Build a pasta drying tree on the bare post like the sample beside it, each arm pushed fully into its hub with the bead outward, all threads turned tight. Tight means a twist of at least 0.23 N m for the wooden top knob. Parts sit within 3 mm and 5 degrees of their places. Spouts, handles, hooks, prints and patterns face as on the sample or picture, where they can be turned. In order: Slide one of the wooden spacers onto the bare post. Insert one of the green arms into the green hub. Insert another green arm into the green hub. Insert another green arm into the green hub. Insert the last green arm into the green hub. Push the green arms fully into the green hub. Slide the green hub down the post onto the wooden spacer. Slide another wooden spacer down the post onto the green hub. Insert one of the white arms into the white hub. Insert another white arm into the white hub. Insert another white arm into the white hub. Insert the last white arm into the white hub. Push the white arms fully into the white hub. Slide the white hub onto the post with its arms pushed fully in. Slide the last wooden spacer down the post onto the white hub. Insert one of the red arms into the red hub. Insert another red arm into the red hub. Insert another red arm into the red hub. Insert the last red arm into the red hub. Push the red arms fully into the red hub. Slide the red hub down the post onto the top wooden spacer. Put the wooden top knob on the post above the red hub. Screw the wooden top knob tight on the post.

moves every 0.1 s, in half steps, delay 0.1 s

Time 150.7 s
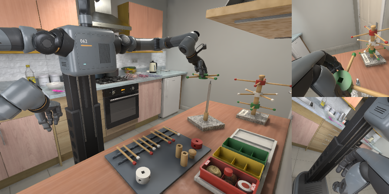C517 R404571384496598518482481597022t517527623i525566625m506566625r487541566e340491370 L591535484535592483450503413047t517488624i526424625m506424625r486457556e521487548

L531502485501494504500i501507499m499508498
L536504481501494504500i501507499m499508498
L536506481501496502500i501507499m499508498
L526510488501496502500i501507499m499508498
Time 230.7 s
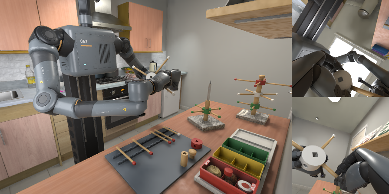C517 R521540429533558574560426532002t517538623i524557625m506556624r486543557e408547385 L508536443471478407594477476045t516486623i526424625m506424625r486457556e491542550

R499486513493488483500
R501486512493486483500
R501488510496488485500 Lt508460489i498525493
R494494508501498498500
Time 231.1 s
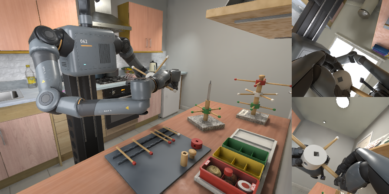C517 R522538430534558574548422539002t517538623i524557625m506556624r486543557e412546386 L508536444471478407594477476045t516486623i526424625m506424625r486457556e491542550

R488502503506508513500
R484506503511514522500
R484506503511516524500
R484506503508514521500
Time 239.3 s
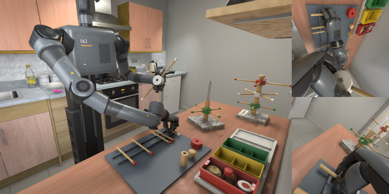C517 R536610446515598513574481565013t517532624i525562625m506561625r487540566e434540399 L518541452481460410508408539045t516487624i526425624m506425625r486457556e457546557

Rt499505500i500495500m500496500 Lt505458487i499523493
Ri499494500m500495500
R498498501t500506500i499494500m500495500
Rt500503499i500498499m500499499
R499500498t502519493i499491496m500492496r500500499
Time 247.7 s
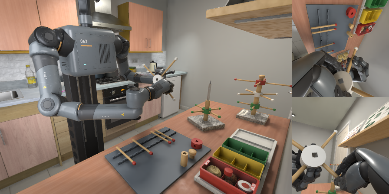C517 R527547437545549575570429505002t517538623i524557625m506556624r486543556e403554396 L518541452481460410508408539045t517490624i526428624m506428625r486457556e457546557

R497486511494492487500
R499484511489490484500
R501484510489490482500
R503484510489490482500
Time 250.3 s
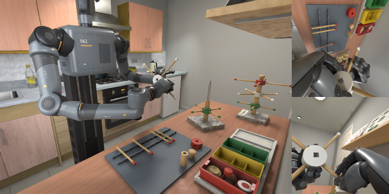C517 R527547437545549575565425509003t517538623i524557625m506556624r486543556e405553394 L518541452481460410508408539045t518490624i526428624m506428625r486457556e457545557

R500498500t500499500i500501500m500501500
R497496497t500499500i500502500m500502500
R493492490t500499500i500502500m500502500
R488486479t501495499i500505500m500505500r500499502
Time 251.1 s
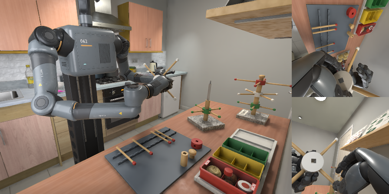C517 R523542431543551575566426512020t517528623i525565625m506565624r487542560e402550388 L518541452482461410509408538045t519489624i526427624m506427625r486457556e457545557

R433460442485486506500r500499505e458460439 L451508466521502515500
R426462440483488507500e452458443 L432512451521504517500
R423462441483488507500 L423518441520504517500
R423466443485486506500 L421520435519504515500t503455487i499520494m499519493
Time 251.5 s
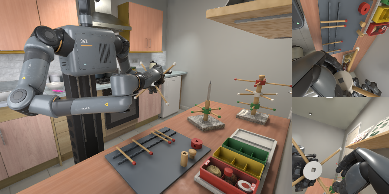C517 R507534417532563570568433529022t517527623i525566625m506565624r487540566e390539371 L506544443483473405521405523045t519489624i526427624m506427625r486457556e461543560

R423466443485486504500 L420522433518504513500e530510483
R423468443483488505500 L424526432518504511500e532520472
R421472444481488506500 L426526432516504512500e534526461
R421474442479488506500 L426526430516504512500e534532451
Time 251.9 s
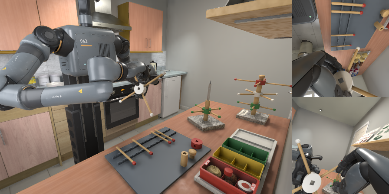C517 R492528406525572565568439541022t517527623i525566625m506566624r487540566e381532366 L492549430483483403529405512045t518489624i526427624m506427625r486457556e466545557

R419476442478486504500 L429528429516504512500e530536439
R419478444476486505500 L433532428516504512500e525538428
R419482444474486505500 L435532425518504511500e518538420
R424486447471484506500 L435534425518504511500e512534413
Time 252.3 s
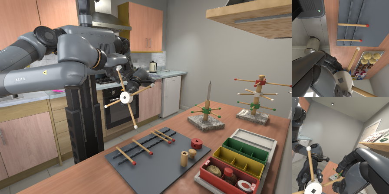C517 R474524393517582554565450556022t517527623i525566625m506566624r487540566e370521361 L476555415482492402538407500045t518489624i526427624m506427625r486457556e472552545

R428492452469484507500 L439536424518504513500e507530410
R438500460469486507500 L442538423518506513500e504526405
R449504467469486507500 L444538422520506513500e501520402
R459510474467486508500 L448542421523506516500e507512400
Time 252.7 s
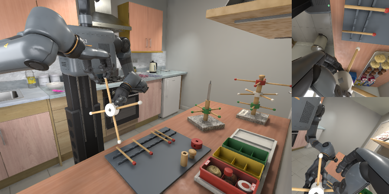C517 R459522382509593535561467572022t517527623i525566625m506566624r487540566e361510360 L462564398479504402546412487045t518489624i526427624m506427625r486457556e474559525

R468514482466488506500 L453544422526506518500e532498401
R478518490468488505500 L463544436526506518500e556486411
R488518495471490506500 L476538453526506518500e557478425
R496514499478492504500 L490526474521506515500e542482450
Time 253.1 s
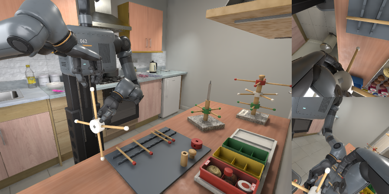C517 R451526376502600509554491584022t517527623i525566625m506566624r487540566e357501359 L451575381473520406556424468045t518489624i526427624m506427625r486457556e482558501

R498510501486496502500 L499512490513504509500e526486474
Le514494490
R499500502
R499500502500500500500
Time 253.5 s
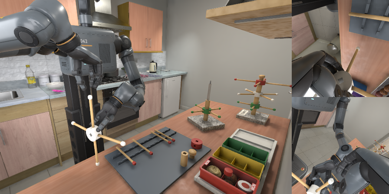C517 R450528376500600500551500586022t517527623i525566625m506566624r487540566e357499359 L450577378470527408559430460045t518489624i526427624m506427625r486457556e486556497

hold
hold
hold
Lt503455487i499520494
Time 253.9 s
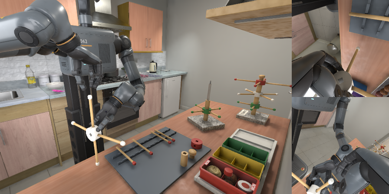C517 R450528376500600500551500586022t517527623i525566625m506566624r487540566e357499359 L450577378470526408559430460045t518489624i526427624m506427625r486457556e486556497

L501502502
hold
hold
hold
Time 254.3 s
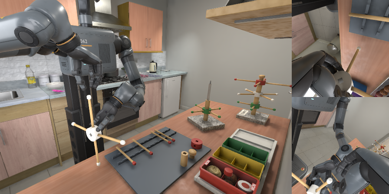C517 R450528376500600500551500586022t517527623i525566625m506566624r487540566e357500359 L450578379470526408559430460045t516489623i526427624m506427625r486457556e486556497

R500502500t500505500i499494499m500496500
R500506500 L502500499501500502500e510494497
R502508499i499494500m500496500 L501502498e518492497
R501510498t500504500i500496500m500496500 L501506498501500502500e517492495
R501510498t500504500i500496500m500496500 L503508497503500503500e511494495
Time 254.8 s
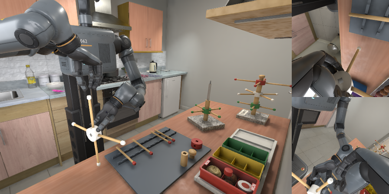C517 R450529376500600500551500586013t517532623i525560624m506562624r487540566e357500359 L451578378470527408560431460045t516489623i526427624m506427625r486457556e488555497

R502510499t500504500i500495500m500495500 L504508499
R500510500t500504500i500496500m500495500 L504508499501500504500
R500510500t500504500i500495500m500495500 L503506497501500504500t506455487i499520494m499520492
R500510500t500504500m500495500 L501506498
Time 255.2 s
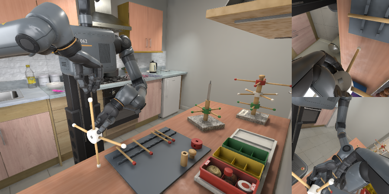C517 R451531376500600500551500586003t517536624i524555625m506556624r487540566e357501359 L451580378469527409561433459045t516489623i526427624m506427625r486457556e489555496

R500510500t500504500 L502506499
R499510498t500503499i500497499m500498499 L500506500
R500508500t502516494i499491496m500493496r500500498 L500506500
R502508499t504529486i499484493m500487492r500500497 L500506500
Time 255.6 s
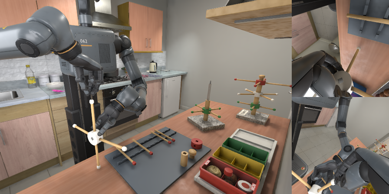C517 R451533375500600500551500586000t517540624i524552625m506551624r487540566e357501360 L452581378469527409562433459045t516489624i526427624m506427625r486457556e489555496

R502510499t503522490i499488495m500491495r500500497 L501506502
R501508498t502513495i499492497m500496498r500500497 L500506500
Rt501504498i500496498m500500501r500500497 L500506500
Rt500499500i500499500m500502502r500500497 L500506500
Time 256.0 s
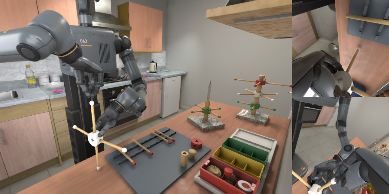C517 R451535375500600500551500586000t516543622i524552625m506549623r487541563e357502360 L452583378469527409562433459045t516489624i526427624m506427625r486457556e488555496

Rm500502501r500500497 L501508502t507456488i499520495m499520493
Rr500501498 L500500500
Ri500498499r500501500
hold
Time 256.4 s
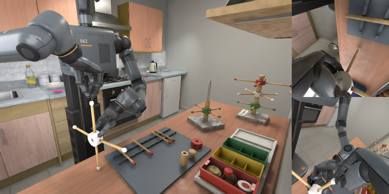C517 R451535375500600500551500586000t516541623i524552625m506551624r487541559e357502360 L452583378469527409562433459045t517489624i526427624m506427625r486457556e488555496

Rr500500501 L500500500
Rm500499499r500500501
hold
R500500500m500499500r500500501
R502504499
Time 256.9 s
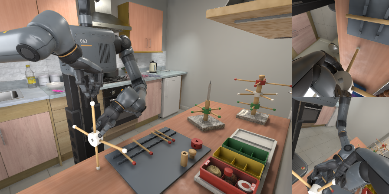C517 R451535375500600500551500586000t516541623i524552625m506550624r487541561e357502360 L452583378469527409562433459045t517489624i526427624m506427625r486457556e488555496

R503508497
R503510497
R503512497
R502512499 Lt505455487i499520494m499520492
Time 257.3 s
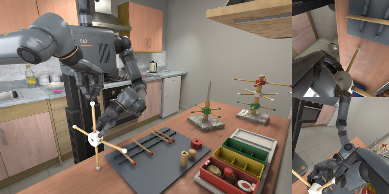C517 R451537375500600500551500586000t516541623i524552625m506550624r487541561e357503360 L452583378469527409562433459045t518489624i526427624m506427625r486457556e488555496

R500510500i500498499
R500508500t501502499
R500508500
Rt501503500i500497500
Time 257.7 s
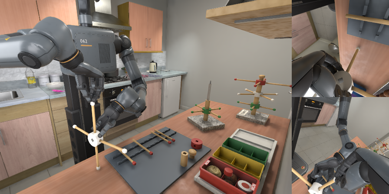C517 R452539374500600501551500586000t516541623i524552624m506550624r487541561e357504360 L452583378469527409562433459045t517489624i526427624m506427625r486457556e488555496

R500504500
R500504500t501506499i500495499m500499500r500500501
Rt501507498i500496498m500499499
Rm500498499r500499501
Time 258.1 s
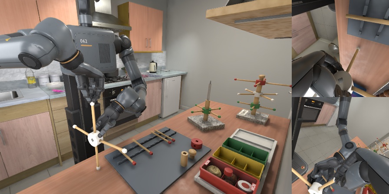C517 R452539375500600500551500586000t517541623i524551625m506549624r487541562e357504360 L452583378469527409562433459045t517489624i526427624m506427625r486457556e488555496

Ri500495498r500499501
hold
R500506500r500500501 L500500500499500498500
R499508498 L500498500
R499512498 L502498499499500498500
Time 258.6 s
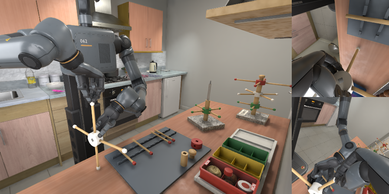C517 R452540375500600500551500586000t517541623i524552625m506549623r487540563e357504360 L452583378469527409562433459045t518489624i526427624m506427625r486457556e488555496

R498516499 L502500499
R498520499m500499500 Lt503456487i499520494m499520492
R499524498 L500502500i499521494m499520492
R499528498t501507498i499494498m500499500 Li499521494m499520492
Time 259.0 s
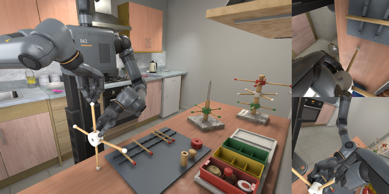C517 R452540375501600500551499586000t517541623i524552625m506548623r487541563e357504360 L452583378470527409561432459045t518488624i526426624m506427625r486457556e489555496

R499532496t501508498i499493498 L501504498i499520494
R498536494t501509497i499492497m500498499 L503504495i499521494
R498538494 Li499521494
R497538497t501511496i499491497r500500499 L501500496
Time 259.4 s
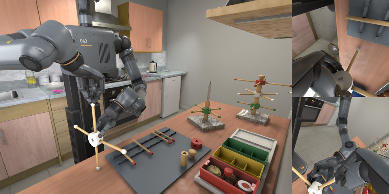C517 R452541375501600500551499586000t517542623i524552625m506548623r487541563e357505360 L452584378470527409561432459045t518488624i526426624m506426625r486457556e488555497

R497540497 L501500496
R497540497t502513495i499490496m500496498
R497540497 L501498496t502458488i499523494m499522492
R501498496501500502500t502515494i499490496r500500499 L501500496
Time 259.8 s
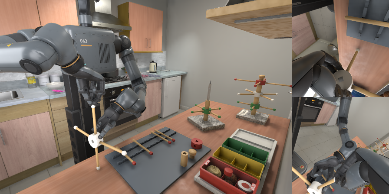C517 R452543375501600500551499586000t517542623i524552625m506548622r487541562e357505360 L452584378469527409561432459045t519486624i526424624m506425625r486457556e488555497

hold
Rt502516493m500495497
R499502502t503517493i499490495m500494497 Li499522494m499523492
Rt503518493r500501499
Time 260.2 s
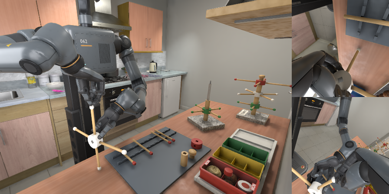C517 R452542374500600500551499586000t516543623i524551625m506548623r487541562e357505360 L452584377469527409561432459045t517487624i526425624m506425625r486457556e488555496

Rt503519492i499489495m500493496
Rt503519492
Rt502511495i499493497m500496498r500501497 L502502499
R499502498501500502500t500502499i500497499m500500501 L504502499501500498500
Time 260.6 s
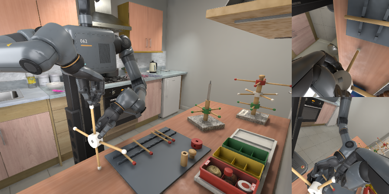C517 R452542374500600500551499586000t517544622i524552625m506548623r487542561e357505360 L452584378470527409561432459045t517487624i526425624m506425625r486457556e488555497

R498502501t500499499i500499499m500502501 L506502498503500495500
R499504502 L504500499503500495500
R500508500r500499501
R500510500r500499502
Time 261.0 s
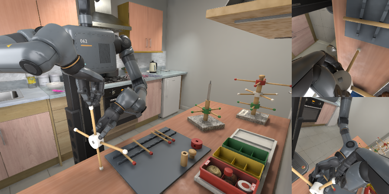C517 R452543374500600501551500586000t517541622i524553624m506550624r487542558e357505360 L453585377470530409559431458045t516487624i526425624m506425625r486457556e489554496

R500512500t500504499i500495499m500499499r500499503
R500516500r500499503 L498500501
R500520500m500499500r500499503
R499526498t501504500 L499502498
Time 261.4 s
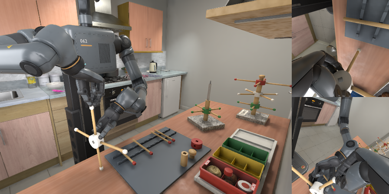C517 R452543375500600500551500586000t516542622i524552625m506550623r487541561e357505360 L453585378470529409559431458045t516487624i526425624m506425625r486457556e489554496

R499530496i500495499
R499534496t501505499i499494498m500498499r500500501
R499536496 L503502495
R499538496
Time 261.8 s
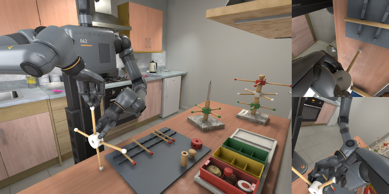C517 R452544375501600500551500586000t516543622i524552625m506550624r487540563e357505360 L452585378470529409559431458045t516487624i526425624m506425625r486457556e489554496

R499538496 L503502495
R497538497 L503502495
R497538497
R499538496 Lt506458488i499522495m499523492
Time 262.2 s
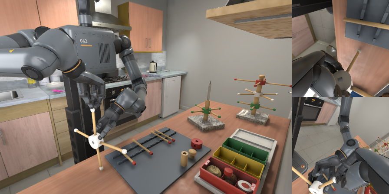C517 R452546375500600500551500586000t516543622i524553625m506550624r487540563e357506361 L452585378470529409559431458045t516487624i526425624m506425625r486457556e489554496

Li499522495m499523492
R498538494 Li499522494m499523492
hold
R502502493500500500500 L503502495
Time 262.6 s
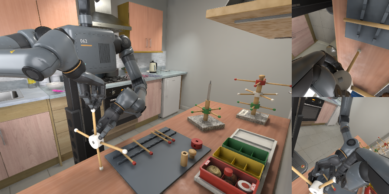C517 R452546375501600500551500586000t516543622i524553625m506550624r487540563e358506360 L452585378470529409559431458045t517487624i526425624m506425625r486457556e489554496

hold
Rt501505499
hold
hold
